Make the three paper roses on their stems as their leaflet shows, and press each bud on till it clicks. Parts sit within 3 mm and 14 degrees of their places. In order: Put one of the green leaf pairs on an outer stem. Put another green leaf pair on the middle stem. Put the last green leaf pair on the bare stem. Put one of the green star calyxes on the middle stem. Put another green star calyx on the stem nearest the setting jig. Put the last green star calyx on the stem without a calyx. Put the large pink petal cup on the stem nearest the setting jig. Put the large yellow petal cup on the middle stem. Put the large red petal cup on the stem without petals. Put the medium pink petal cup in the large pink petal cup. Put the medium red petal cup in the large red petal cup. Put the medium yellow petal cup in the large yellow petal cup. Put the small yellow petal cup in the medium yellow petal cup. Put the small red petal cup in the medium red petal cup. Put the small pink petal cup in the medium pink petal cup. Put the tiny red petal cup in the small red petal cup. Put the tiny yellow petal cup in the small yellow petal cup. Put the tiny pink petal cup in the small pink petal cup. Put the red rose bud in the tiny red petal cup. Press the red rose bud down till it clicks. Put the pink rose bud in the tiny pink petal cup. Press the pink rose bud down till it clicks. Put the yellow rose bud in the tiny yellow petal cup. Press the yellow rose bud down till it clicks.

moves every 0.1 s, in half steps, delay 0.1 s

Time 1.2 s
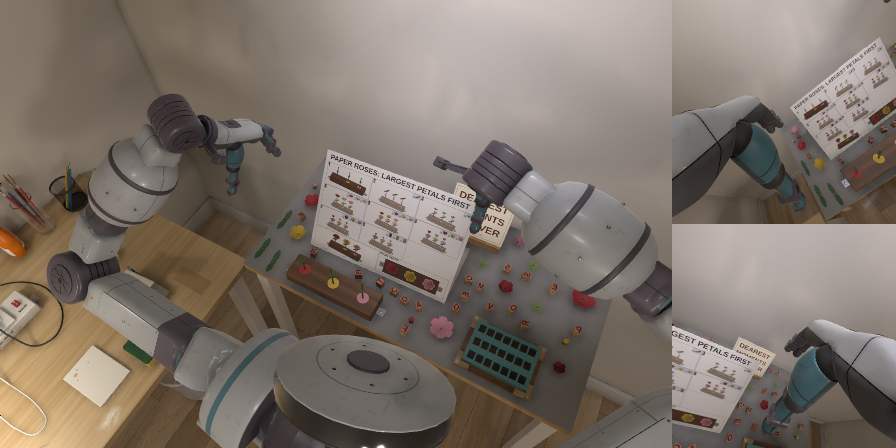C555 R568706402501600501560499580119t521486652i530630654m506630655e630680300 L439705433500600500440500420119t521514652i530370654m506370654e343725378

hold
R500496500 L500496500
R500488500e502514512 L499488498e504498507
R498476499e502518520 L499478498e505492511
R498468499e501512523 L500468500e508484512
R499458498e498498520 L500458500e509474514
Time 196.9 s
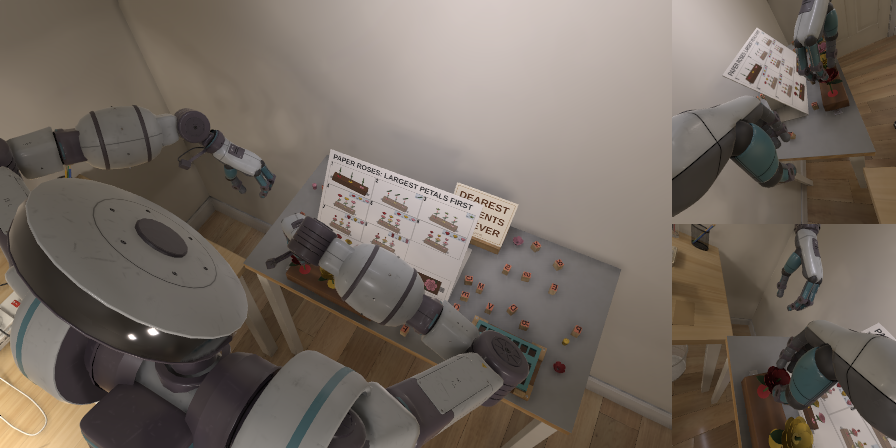C555 R458764413499600504467496594032t522532653i534583654m509586654e561745328 L417762464500600500400500509039t522472653i534412654m509413655e303675410

R554470487498502499500 L387522497500478500500t500498500i500502500
R592476478497506500500 L397524497500480500500t500499500i500501500
R615486472499508502500 L407524497499484502500m500501500
R627496469500510500500e577458398 L434522499499490502500t500499500i500501500m500500499
R627500469498510499500 L460520499500494500500t500499500i500500501
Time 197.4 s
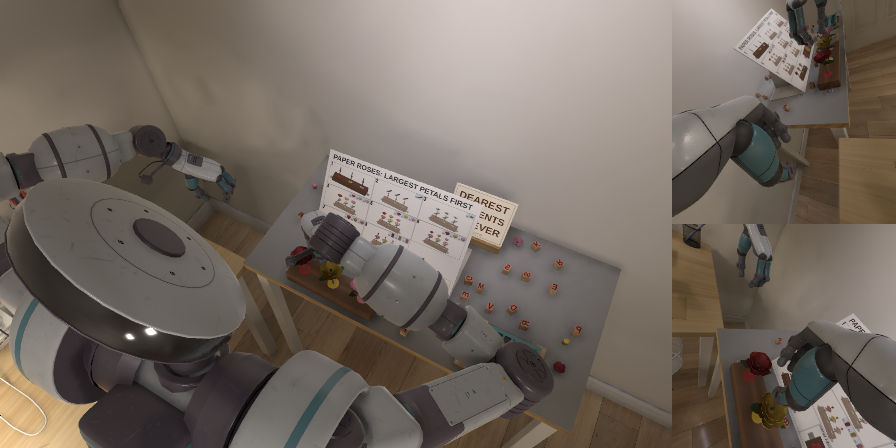C555 R474758409499600504470496595037t522529653i534587654m509588654e572739317 L389768463500600500400500490037t521471653i534413654m509414655e288673391

R625504469497510500500 L483512502i500500501
R623506471497512500500 Li500501500m500500501
R625508469498512499500 L500500500
R625508469498512499500e544442394
R624508466498512499500e537436396
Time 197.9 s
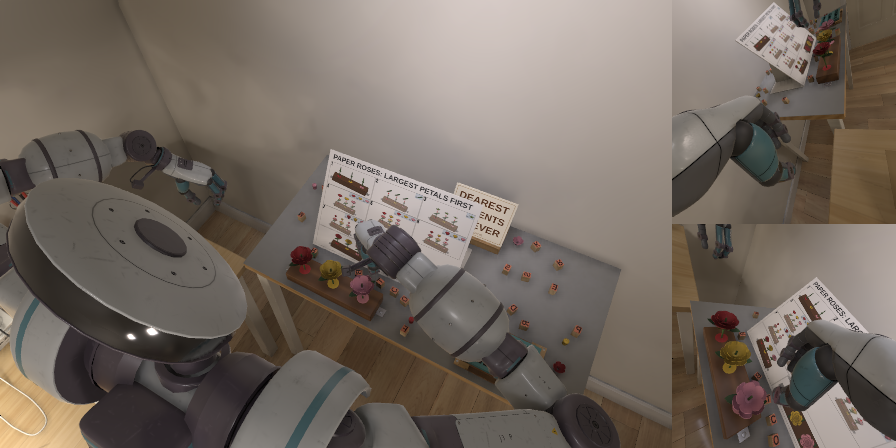C555 R507759401500600503480497598037t522529653i534587654m509588654e587728290 L384770463500600500401500487036t521470653i533414655m509414655e287673388

R625506469498512499500e530436401
R625506469497512500500
R625508469497512500500
R625508469500512500500
R623508468500512500500
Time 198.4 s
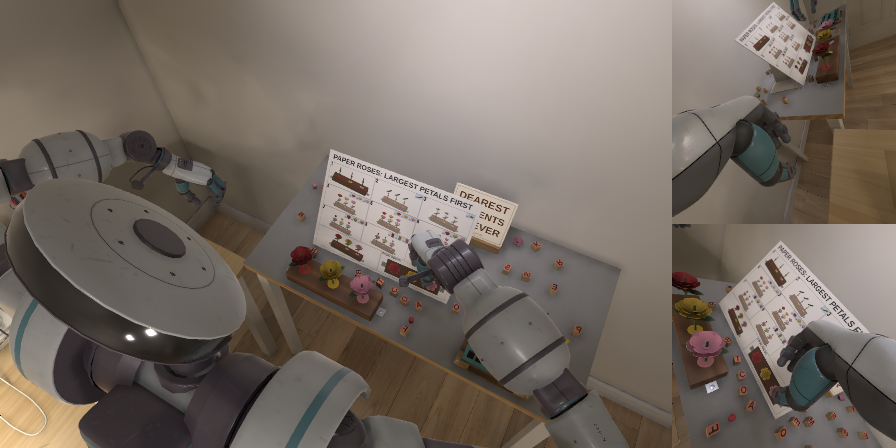C555 R538760393500600501490499599037t522529653i534587654m509588654e595712264 L384770462500600500401500487036t521470653i533414655m509414655e287673388

R626508468500510500500
R626510468498510499500
R619510470498508499500
R605512474500506500500
R577514480500504500500
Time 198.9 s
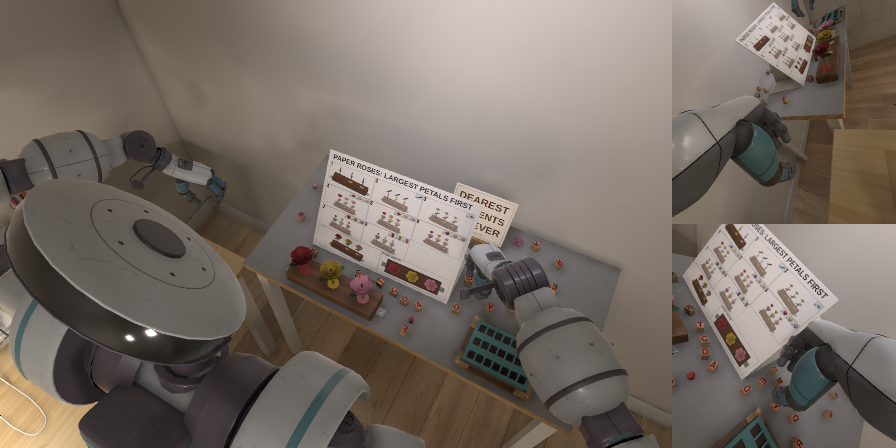C555 R570763385501600500498500600037t522529653i534587654m509588654e596698247 L384770462500600500401500487036t521470653i533414655m509414655e287673388

R548514488501504498500
R522510495
hold
R500500500498500499500
hold
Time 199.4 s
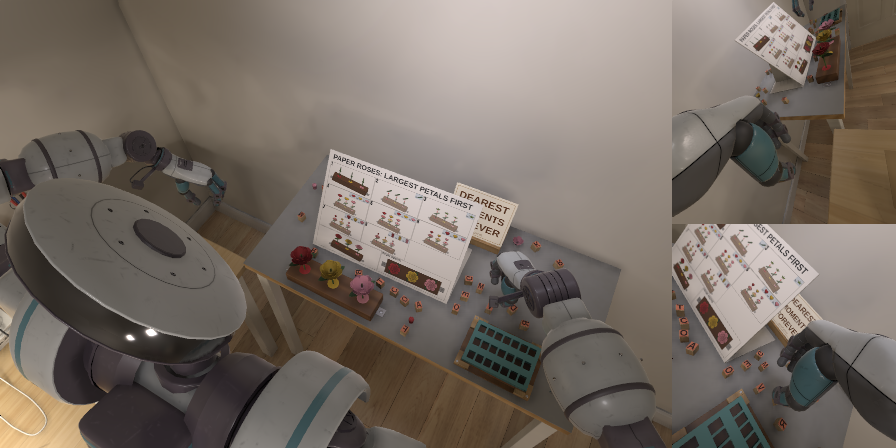C555 R582765382501600501501499600037t522529653i534587654m509588654e595695243 L384770462500600500401500487036t521470653i533414655m509414655e287673388

hold
B500500499
B503503491
B509508476
B516514458
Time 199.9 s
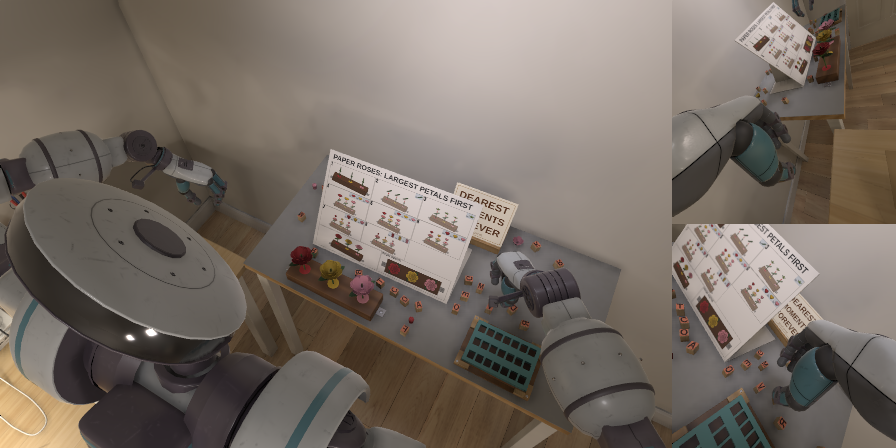C555 R582765381501600500501500600037t522529653i534587654m509588654e595695243 L385770463500600500401500488036t521470653i533414655m509414655e287673390

L502504507499500502500 B522519443
L501506508 B526523434
B528524430
B527523431
B524520437
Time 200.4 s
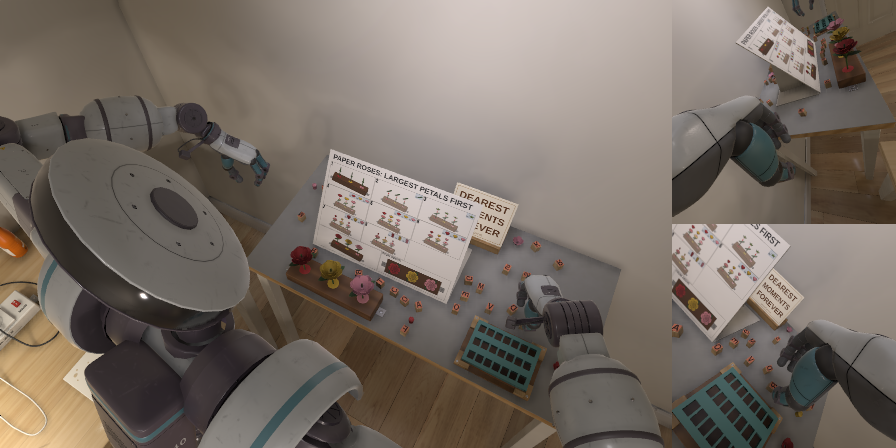C555 R594765364501600500521500598037t522529653i534587654m509588654e580695225 L417770484500600500400500508036t521470653i533414655m509414655e307673431

B519517448
B514512464
B507506481
hold
hold
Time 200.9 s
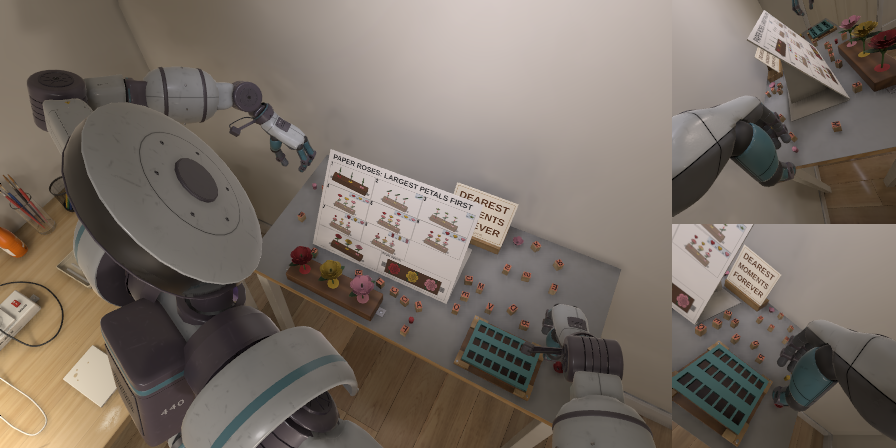C555 R602765348501600500537500593037t522529653i534587654m509588654e565695214 L447771495499600500403499524036t521470653i533414655m509414655e330673461

hold
hold
L501502503
hold
hold
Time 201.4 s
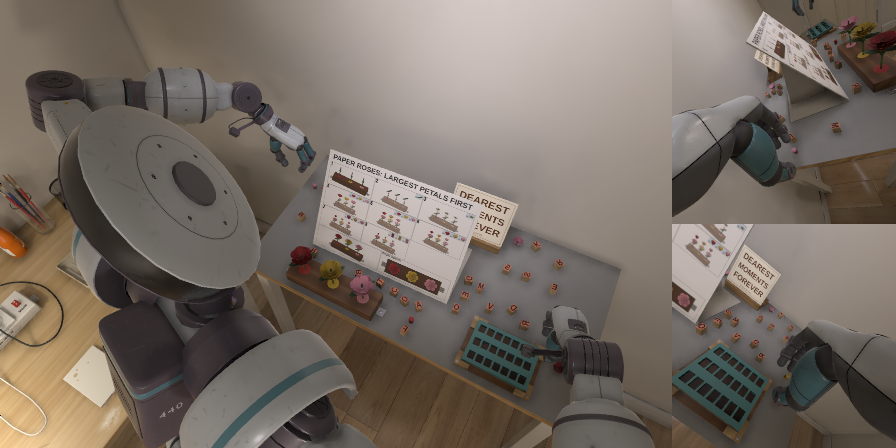C555 R602765347501600500537500593037t522529653i534587654m509588654e565695214 L446770494500600500403500524036t521470653i533414655m509414655e329673460

hold
hold
hold
L520508510
L540514519500502500500
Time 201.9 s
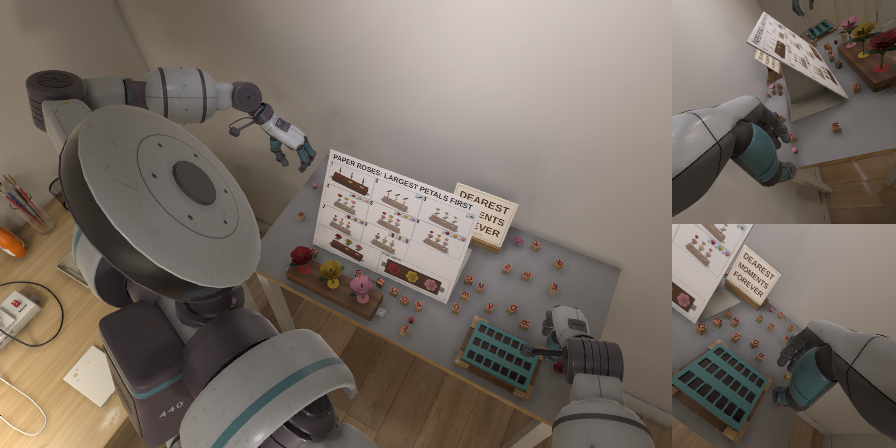C555 R602765348501600500537500593037t522529653i534587654m509588654e565695214 L447770494500600500403500524036t521470653i533414655m509414655e329673460

L562520522
L575524522501502498500
L584526514501502498500
L584524506501504498500
L583522495
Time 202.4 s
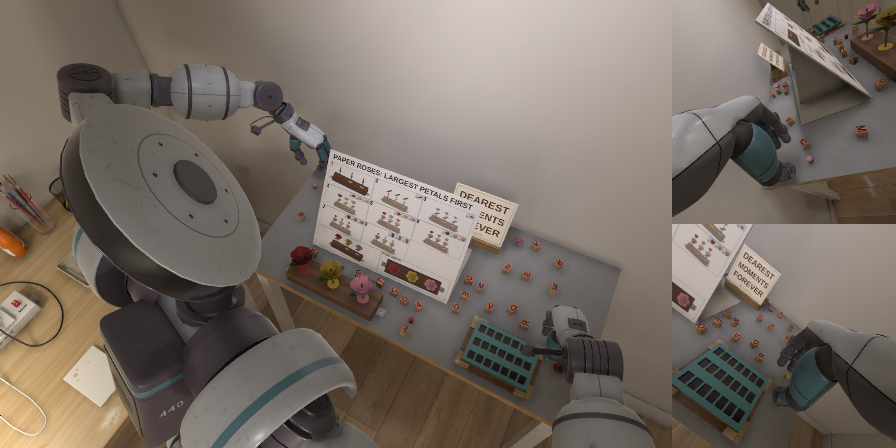C555 R602765348501600500537500593037t522529653i534587654m509588654e565695214 L462775499500600500403500526036t521470653i533414655m509414655e344676470

L584522487503502497500e566512531
L584520478e566508529
L585518476503502497500
L584518474501502496500
L582520473501502496500
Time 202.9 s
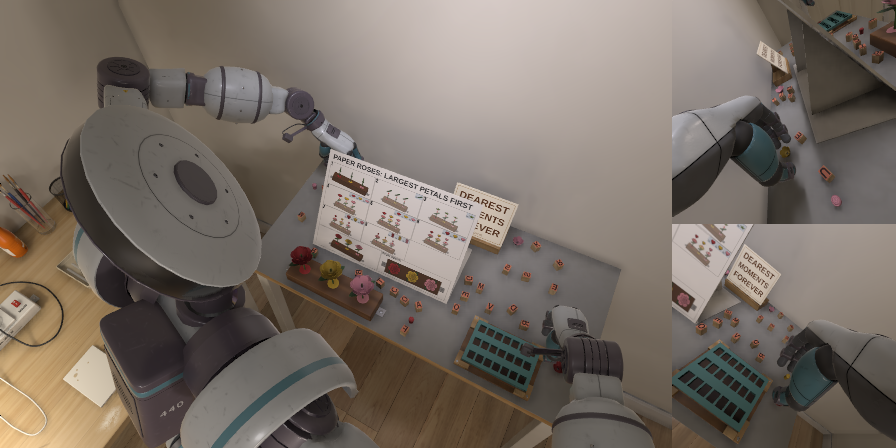C555 R602765348501600500537500593037t522529653i534587654m509588654e565695214 L484781496502600501404501528036t521470653i533414655m509414655e362680478

L582520473501502496500
L582518471501502496500e570514516
L581516469e573508515
L580508465e571504514
L579508462499500497500e570506512
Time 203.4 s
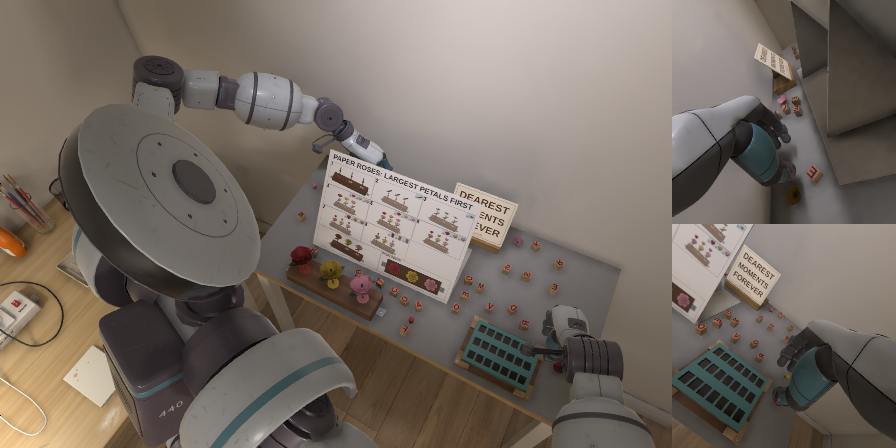C555 R602765348501600500537500593037t522529653i534587654m509588654e565695214 L506785489504600501405504530036t521470653i533414655m509414655e380684483

L579504462e570504510
L581498463
L578502458501498498500
L578504458502498501500
L580502460501496503500e586490500
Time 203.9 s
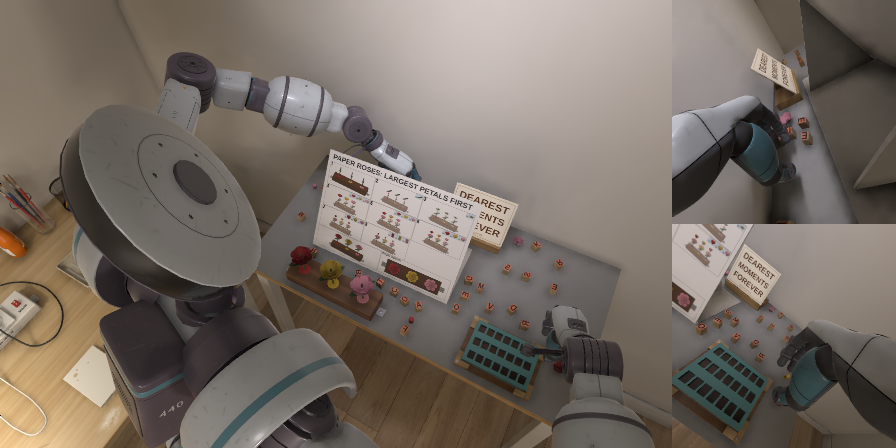C555 R602765348501600500537500593037t522529653i534587654m509588654e565695214 L526787479505600500404505529036t521470653i533414655m509414655e399685485

L579500462501496503500
L575498463503496503500
L554504469501496503500
L538500480500496500500
L521500492501496498500
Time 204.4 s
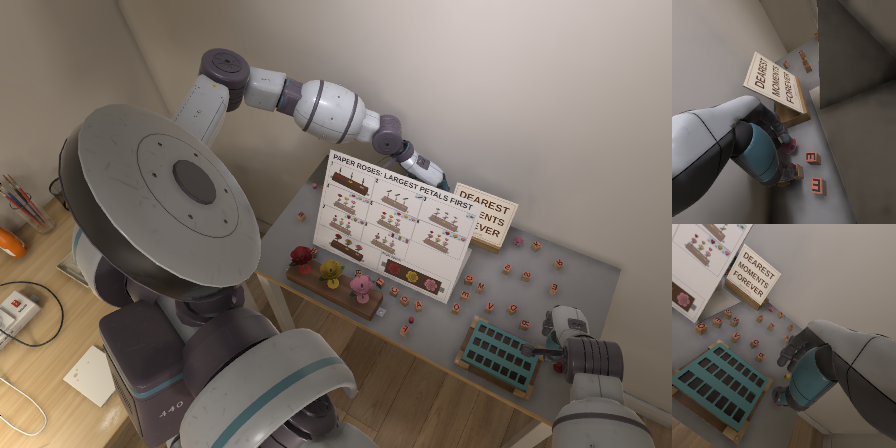C555 R602765348501600500537500593037t522529653i534587654m509588654e565695214 L545787470502600501403502526036t521470653i533414655m509414655e419683484

L512500495
L505502497e510492501
Le506492500
L501500498
hold
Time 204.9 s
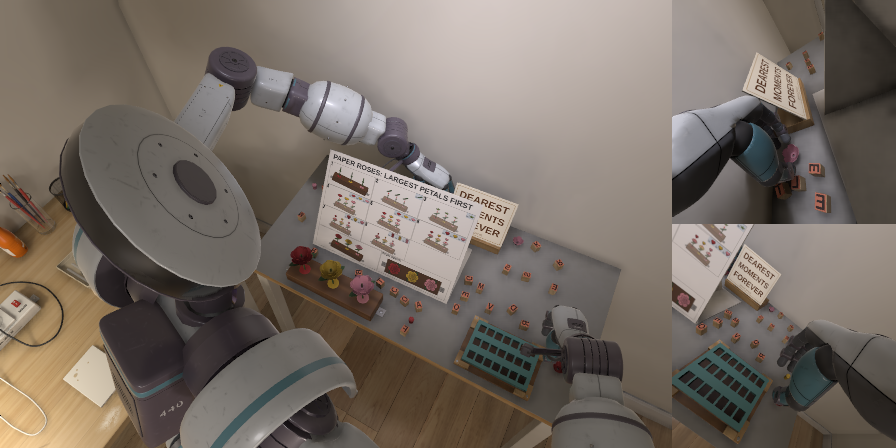C555 R602765348501600500537500593037t522529653i534587654m509588654e565695214 L548788468503600501403502524036t521470653i533414655m509414655e422683484

L498502499500498500500
hold
hold
hold
hold
Le508488500
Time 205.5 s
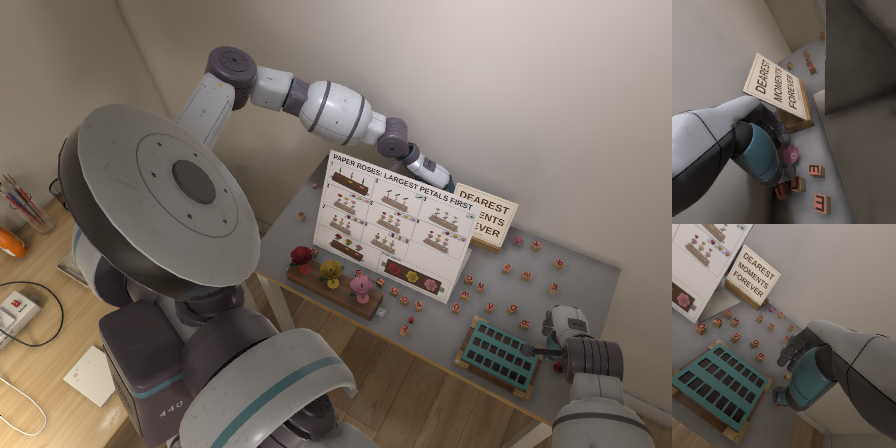C555 R602765348501600500537500593037t522529653i534587654m509588654e565695214 L548787468503600501403502523036t521470653i533414655m509414655e422682484

Le516474501
Le521464500
hold
hold
hold
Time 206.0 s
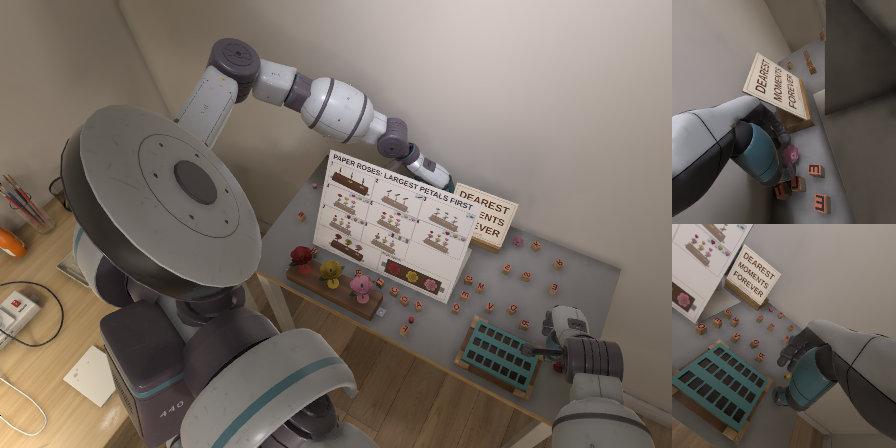C555 R602765348501600500537500593037t522529653i534587654m509588654e565695214 L548787468503600501403503523036t521470653i533414655m509414655e425677484

hold
hold
hold
L504502499499500502500
L507504498499498504500
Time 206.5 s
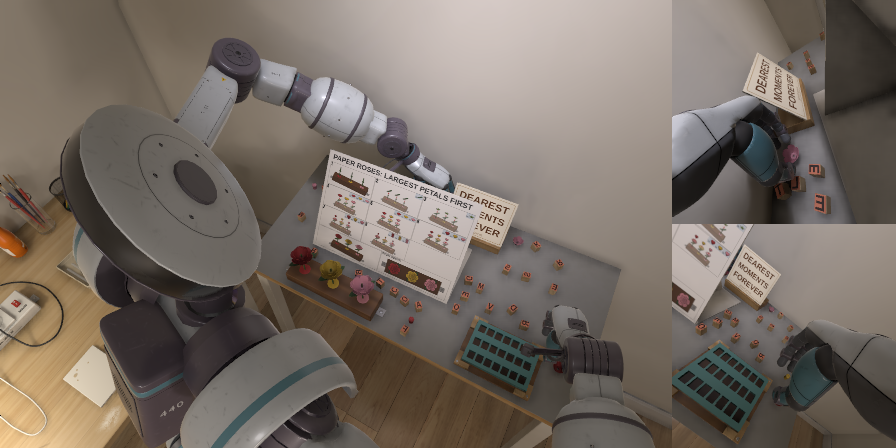C555 R602765348501600500537500593037t522529653i534587654m509588654e565695214 L548787468503600501403502523036t521470653i533414655m509414655e425677484

L508508496
L507510498497498501500
L504512499497498501500
L500514500e509500497
L498516499e509500497
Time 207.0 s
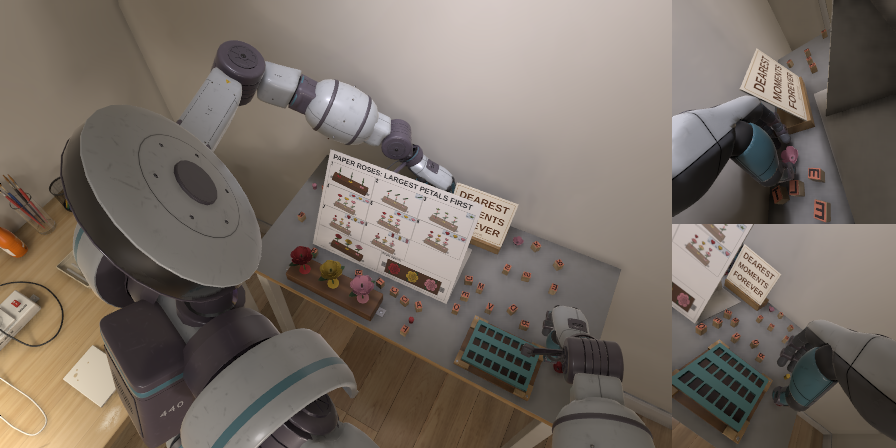C555 R602765348501600500537500593037t522529653i534587654m509588654e565695214 L550790468501600500402501522036t521470653i533414655m509414655e428678483

L500516500e507506498
L501516498e504510499
L501510498e502506501
hold
hold
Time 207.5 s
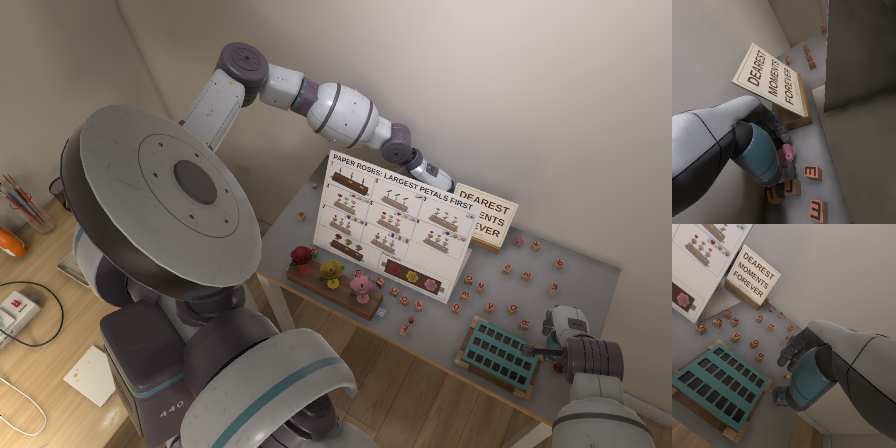C555 R602765348501600500537500593037t522529653i534587654m509588654e565695214 L550793468501600500402501522036t521470653i533414655m509414655e429679483

hold
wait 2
Lt500497500i500503500m500504500
Lt500495500i500505500m500505500
L499500502i500505500
Lt500499500i500499500m500500499
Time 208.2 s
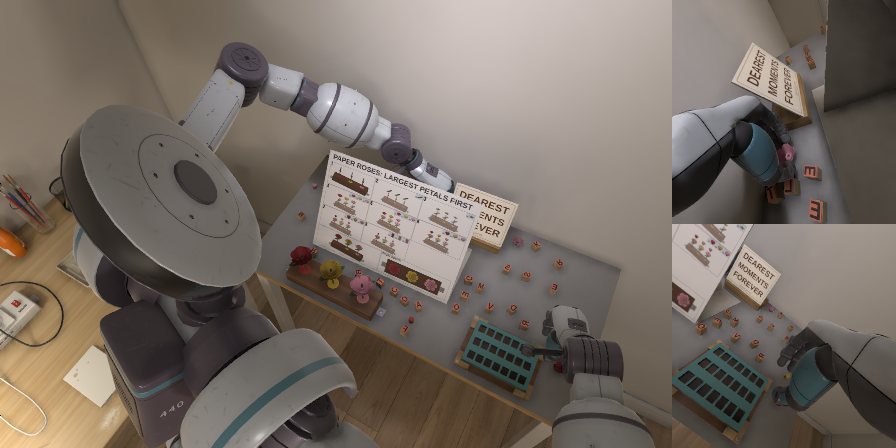C555 R602765348501600500537500593037t522529653i534587654m509588654e565695214 L550793468501600500402501522032t522469653i534416655m509417655e429679483

Lm500500499
hold
hold
hold
hold
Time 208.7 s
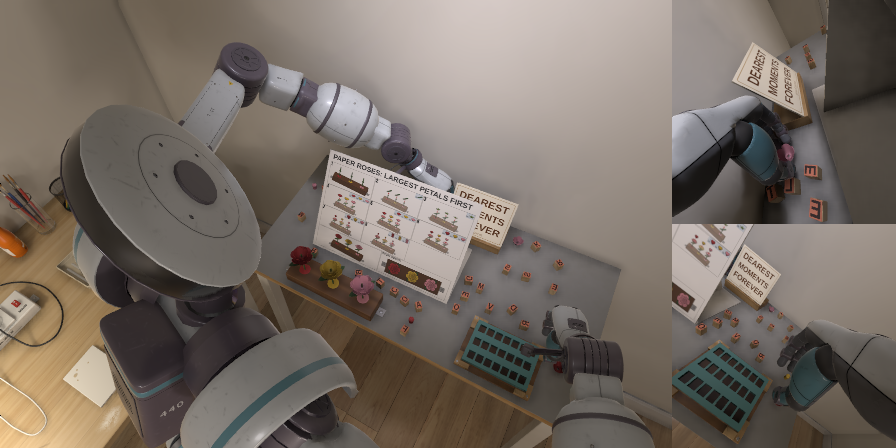C555 R602765348501600500537500593037t522529653i534587654m509588654e565695214 L550793468501600500402501522032t522468653i534415655m509417654e429679483

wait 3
L500502500501500498500
L500504500499500496500
L498504499i500502500m500501500
hold
hold
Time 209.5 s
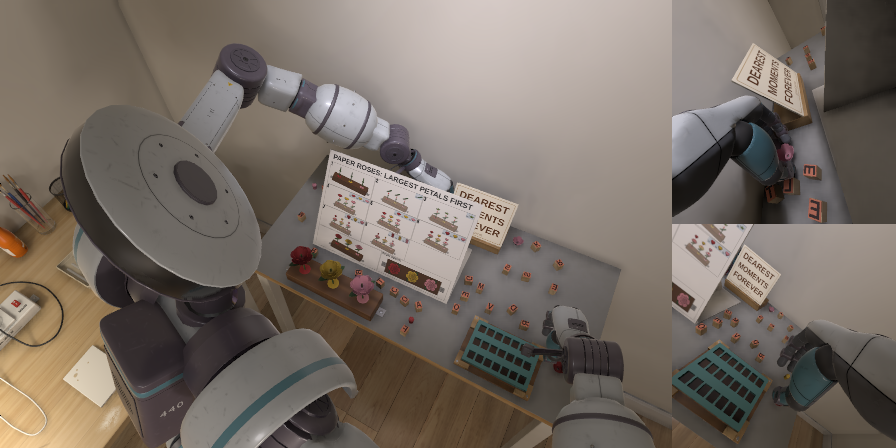C555 R602765348501600500537500593037t522529653i534587654m509588654e565695214 L550794468502600499402502522032t522469653i534416655m509417654e428680483

hold
L500502500m500501500
hold
L500494500
L500482500
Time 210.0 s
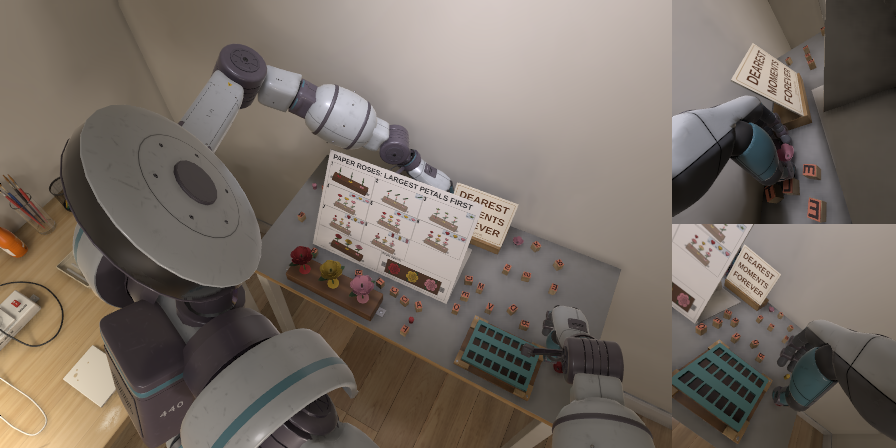C555 R602765348501600500537500593037t522529653i534587654m509588654e565695214 L550794468503600499402503522032t522469653i534417655m509417655e428680483

L495468503502502501500
L484460510506506502500
L456468526506510500500e451482510
L430480541505510497500e423496511
L412494552503506499500e407506510
